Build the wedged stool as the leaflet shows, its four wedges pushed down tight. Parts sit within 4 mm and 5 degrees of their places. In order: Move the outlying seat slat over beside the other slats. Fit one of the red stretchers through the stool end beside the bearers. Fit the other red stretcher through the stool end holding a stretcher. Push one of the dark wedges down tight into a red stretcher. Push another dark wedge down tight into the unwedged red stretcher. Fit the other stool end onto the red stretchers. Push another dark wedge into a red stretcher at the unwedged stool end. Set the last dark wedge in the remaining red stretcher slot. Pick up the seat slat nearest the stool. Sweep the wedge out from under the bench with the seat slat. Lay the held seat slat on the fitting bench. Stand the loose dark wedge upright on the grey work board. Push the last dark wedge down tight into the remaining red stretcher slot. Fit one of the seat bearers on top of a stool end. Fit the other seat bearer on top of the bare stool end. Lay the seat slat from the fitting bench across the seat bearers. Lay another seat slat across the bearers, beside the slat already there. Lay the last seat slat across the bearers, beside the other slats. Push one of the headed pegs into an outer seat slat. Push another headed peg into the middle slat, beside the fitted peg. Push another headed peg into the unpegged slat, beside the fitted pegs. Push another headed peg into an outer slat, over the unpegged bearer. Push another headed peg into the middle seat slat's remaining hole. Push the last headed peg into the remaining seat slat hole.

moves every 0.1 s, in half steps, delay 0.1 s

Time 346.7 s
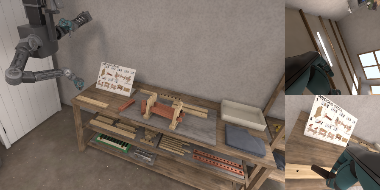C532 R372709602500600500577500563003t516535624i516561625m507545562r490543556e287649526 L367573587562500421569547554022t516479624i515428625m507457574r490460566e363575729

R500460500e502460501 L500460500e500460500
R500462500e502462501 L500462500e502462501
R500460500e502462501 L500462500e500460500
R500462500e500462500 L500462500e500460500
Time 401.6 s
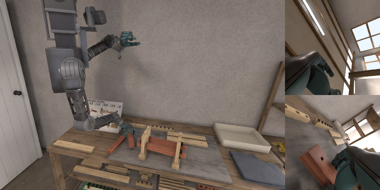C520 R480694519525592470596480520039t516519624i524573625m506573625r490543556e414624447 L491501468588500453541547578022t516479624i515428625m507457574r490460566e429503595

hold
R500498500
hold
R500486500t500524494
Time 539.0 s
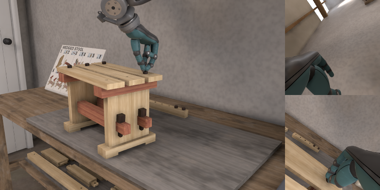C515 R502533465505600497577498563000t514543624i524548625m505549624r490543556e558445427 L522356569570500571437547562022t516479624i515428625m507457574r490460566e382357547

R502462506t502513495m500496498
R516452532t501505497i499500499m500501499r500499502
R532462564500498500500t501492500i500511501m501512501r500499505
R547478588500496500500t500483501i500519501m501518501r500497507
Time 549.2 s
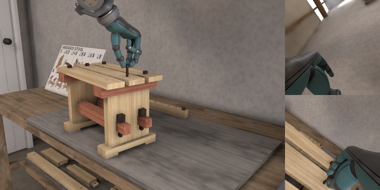C515 R488528454505600497577498563007t515534624i523556626m506558625r489543555e548446422 L522356569570500571437547562022t516479624i515428625m507457574r490460566e382357547

R500506500t501511496m501496498
R500506500t501513496i499493497
Rt501514496i499492497m500495498
hold
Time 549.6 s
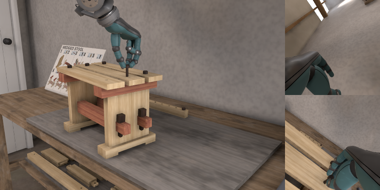C515 R488528454505600497577498563006t515535624i524555625m506558625r489543555e548446422 L522356569570500571437547562022t516479624i515428625m507457574r490460566e382357547

hold
Rt501506498i499497499m500497499
Rt500499500i499500500m501500500
Rt500497500i500503500m501502500
Rt500496500i500505500m500504500
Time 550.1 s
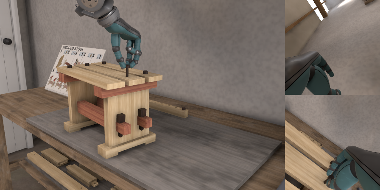C515 R488529454505600497577498563010t514533624i524556626m507559625r489543555e548446422 L522356569570500571437547562022t516479624i515428625m507457574r490460566e382358547

Rt500494500i500510500m500507500r500499503
Ri500510500r501498506
Rt501497500i500506500r501498508
Rt501500500r501498506
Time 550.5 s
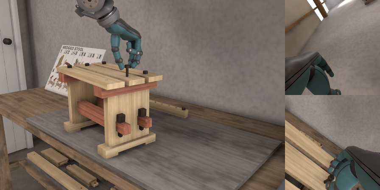C515 R488529454505600497577498563024t515527624i524566625m507566625r490541561e548446422 L522356569570500571437547562022t516479624i515428625m507457574r490460566e382357547

R500496500m499500500r500499504
R500488500r500500503
R500480498
R498480498
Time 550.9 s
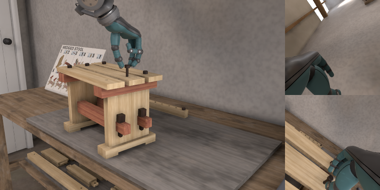C515 R488527454505600496577498563023t515528624i524566625m506566625r490540566e549446421 L522356569570500571437547562022t516479624i515428625m507457574r490460566e382357547

R498484500t500505500i500495500m500495500
R500488500
Ri500495500m500495500
R500498500t500504500i500495500m500495500
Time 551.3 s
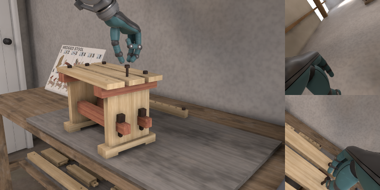C515 R488524454505600496577498563014t515532624i524562625m506562625r490541566e549445421 L522356569570500571437547562022t516479624i515428625m507457574r490460566e382357547

Rt500504500i500495500m500495500
Rt500504500i500495500m500495500
Rt500504500i500494500m500495500
Rt500504500i500494500m500495500
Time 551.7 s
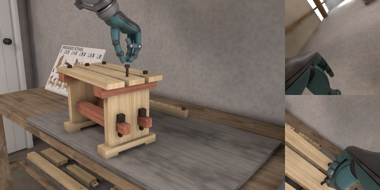C515 R488524454505600496577498563004t515537624i524556626m506556626r490541566e549445421 L522356569570500571437547562022t516479624i515428625m507457574r490460566e382357547

Rt500504500i500495500m500495500
R500502500t500504500
R502508500t500501499i499498499m500499499
R502512500t500506498i499496498m500497498r500500499
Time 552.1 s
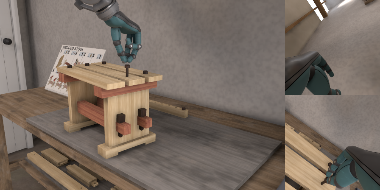C515 R488525454505600496577498563000t516540624i524551626m506551626r490541566e549445421 L522356569570500571437547562022t516479624i515428625m507457574r490460566e382357547

R502512500t501510496i498494498m500494497r500500497
R500512500t501514495i498493497m500493497
R500514500t500506498i499498499m500497499r500500497
R500516498t500503500i500499500m500499500r500500497
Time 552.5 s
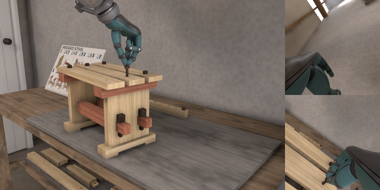C515 R488527454505600497577498563000t515541624i523549625m507549624r490541563e548445421 L522356569570500571437547562022t516479624i515428625m507457574r490460566e382357547

R500518498t501508498i499496499m499497499
R500518498t502514495i498495498m499495497r500500497
R500518500t501513495m499495497r500500497
R500516498t502514495
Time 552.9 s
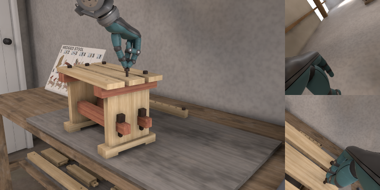C515 R488529454505600497577498563000t515542624i523549625m506549624r490541559e548446422 L522356569570500571437547562022t516479624i515428625m507457574r490460566e382358547

R500512498i499493498m500495498r500501498
R500510498
Rr500501498
Rt501510496i499497498m499497498r500501499
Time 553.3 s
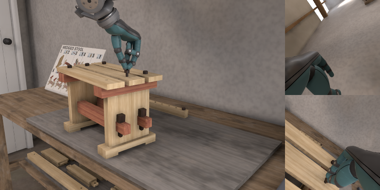C515 R488530454506600497577498563000t515542624i524548625m506548624r490542557e548446422 L522356569570500571437547562022t516479624i515428625m507457574r490460566e382358547

R500508500t501509497i499498499
R500512500t501511496i498497498r500501501
R500516498t502514495i498493498m500494498r500501500
R500518498
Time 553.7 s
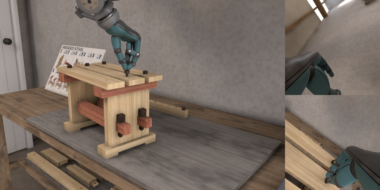C515 R488530454505600497577498563000t514542624i523548625m506549624r490543557e547447422 L522356569570500571437547562022t516479624i515428625m507457574r490460566e382357547

R500522498
R500520500m499494497
R498518500m499495497r499500499
Rt501507498i499500500m500500499
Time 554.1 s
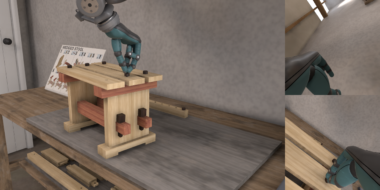C515 R488532454506600497577498563000t515542624i524547625m506548625r490543556e547447422 L522356569570500571437547562022t516479624i515428625m507457574r490460566e382358547

Rm500499499r500499502
Rt501509497i499499499
Rt502511496m500497498
R500496500i499497498m500496498
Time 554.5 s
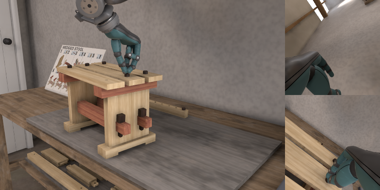C515 R488532454506600497577498563000t514542624i523548625m506549625r490542558e547447422 L522356569570500571437547562022t516479624i515428625m507457574r490460566e382358547

R500472500t502514495i499496498m500495497r500500499
R514454516t501510496i499497498m500497498r499500500e526488504
R536456544500498500500t501499499i500505500m500506500r500499503
R554472572500496500500t500486501i501515501m500515501r500498507
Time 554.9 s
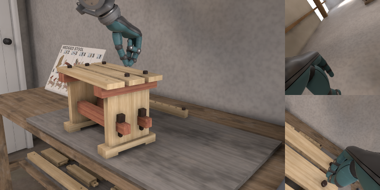C515 R491525458505600497577498564000t515543623i524551625m507551625r489542559e552445423 L522356569570500571437547562022t516479624i515428625m507457574r490460566e382357547

R567488586500496500500t500482501i501516501m500518501r501498507
R571498592500496500500i500514500r500499505
R573506592500494500500
R571514590t500497500
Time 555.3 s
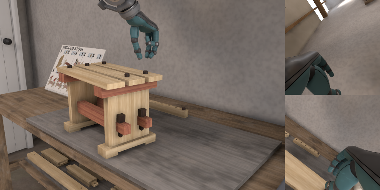C515 R505524476505600496575499566027t515526624i524568625m507568626r490540566e564444430 L522356569570500571437547562022t516479624i515428625m507457574r490460566e382357547

R571524588500496500500e552502552
R567538586500496500500e544506554
R567552582500496500500e534508550
R560564576500496500500e522514544
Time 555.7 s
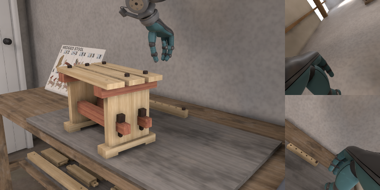C515 R520532494505600496573499569028t515525624i524569625m507569626r490540566e573445441 L522356569570500571437547562022t516479624i515428625m507457574r490460566e382357547

R556572572e512518540
R552576566498496500500e502522538
R552580564e498526538
R552582564500498500500e494530538
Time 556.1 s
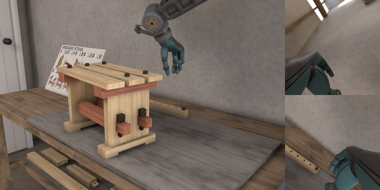C515 R531548508505600495571500571028t515525624i524569625m507569626r490540566e574450449 L522356569570500571437547562022t516479624i515428625m507457574r490460566e382357547

R550582564500498500500
R548578560500496500500
R544572556
R536560546500498500500
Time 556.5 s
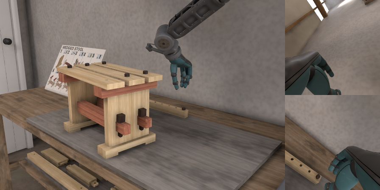C515 R541564521505600496569500572028t515525624i524569625m507569626r490540566e571457457 L522356569570500571437547562022t516479624i515428625m507457574r490460566e382357547

R526544534
R516526520500498500500
R508512508
hold
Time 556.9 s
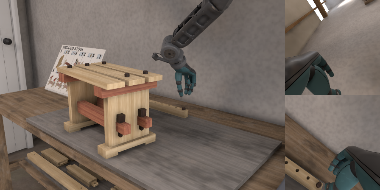C515 R545571526505600496569500573028t515525624i524569625m507569626r490540566e569460460 L522356569570500571437547562022t516479624i515428625m507457574r490460566e382357547

hold
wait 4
R498500498
hold
hold
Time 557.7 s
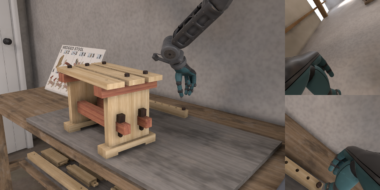C515 R545571526505600496569500573028t515525624i524569625m507569626r490540566e569460460 L522356569570500571437547562022t516479624i515428625m507457574r490460566e382357547

hold
R500520500500500502500
R500540500500502502500
R500546500e478520516
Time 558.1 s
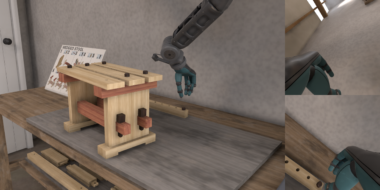C515 R545574526504600496569500573028t515525624i524569625m507569626r490540566e567462461 L522356569570500571437547562022t516479624i515428625m507457574r490460566e382357547

R500542500500502502500
R502536500
R498534498t500506500i500496500m500494500
R500526498
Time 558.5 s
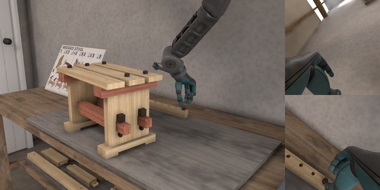C515 R544582525504600495570501572028t515525625i524569625m507569626r490540566e562465464 L522356569570500571437547562022t516479624i515428625m507457574r490460566e382357547

R500518500t500506500i500496500m500494500
R500510500t500505500i500496500m500494500
R500506500t500504500i500496500m500494500
Rt500504500i500496500m500494500
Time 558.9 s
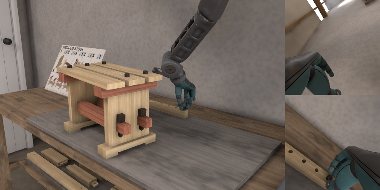C515 R544586526504600496570501572014t515532625i524563625m507561626r490540566e560466464 L522356569570500571437547562022t516479624i515428625m507457574r490460566e382357547

R500502500t500500499i500496500m500494499
Ri500496500m499499499
Ri500496500
R500502500i500499500m500499500
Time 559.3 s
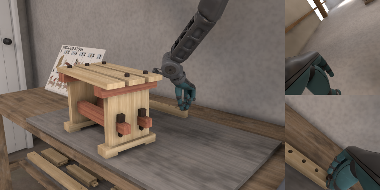C515 R545586526504600496570501572011t515532624i524559625m506556625r490540566e560467464 L522356569570500571437547562022t516479624i515428625m507457574r490460566e382357547

Rt500506499i499498499m500496499r500500499
Rt501511497i499496498m500494498r500500497
Rt501515496i499494498m499493497
Rr500500497
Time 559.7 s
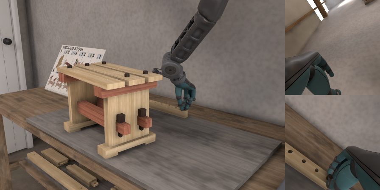C515 R545586526504600496570501572008t516534624i524559625m506555625r490540564e560467465 L522356569570500571437547562022t516479624i515428625m507457574r490460566e382357547

Ri499493498r500500497
Rm500496498
R500500500i498492497r500500497
R500494500r500501497
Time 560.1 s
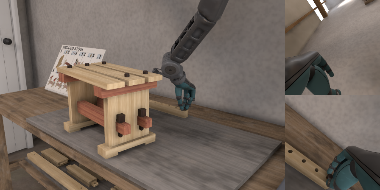C515 R545586526504600496570501572006t516535624i524559625m506553624r490540561e560467464 L522356569570500571437547562022t516479624i515428625m507457574r490460566e382357547

R500486500
R500480500
R500480500t500511496r500501498
R500482500
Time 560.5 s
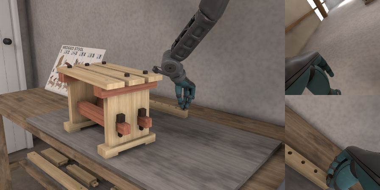C515 R544583525504600495570501572006t516535624i524559625m506554624r490541558e562465463 L522356569570500571437547562022t516479624i515428625m507457574r490460566e382357547

R500482502
R500480500r500501499
R500476500
R500470500
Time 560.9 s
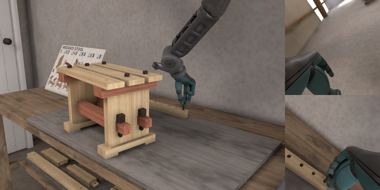C515 R544579525504600495570501572006t516535624i524559625m506554624r490542556e565463462 L522356569570500571437547562022t516479624i515428625m507457574r490460566e382357547

R500468502
R502478500
hold
hold
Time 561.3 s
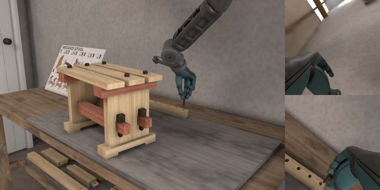C515 R545574526504600495570501572006t516535624i524559625m506554624r490543556e568461460 L522356569570500571437547562022t516479624i515428625m507457574r490460566e382357547

R498500500
R498496498
R488484488e510492496
R478466474
